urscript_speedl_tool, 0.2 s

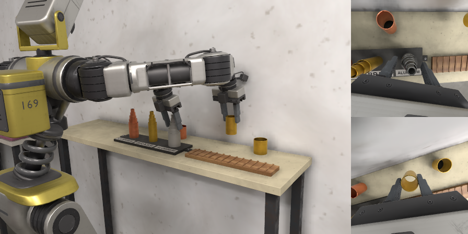R 197 280 1160, 14 98 15, 73 0 -69, 41. L -19 301 1182, 24 96 17, 60 0 -80, 62. Base. Camera 393, -1 22 97, 100 4 0

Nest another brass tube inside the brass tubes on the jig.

speedl(in_tool([0.005, -0.024, -0.084, 0.00, 0.00, 0.00]), a=5) # right
rq_move(253) # right
speedl(in_tool([0.035, -0.054, -0.202, 0.03, -0.08, -0.11]), a=5) # left
rq_move(111) # left
set_base([0.000, 0.000, 0.00])
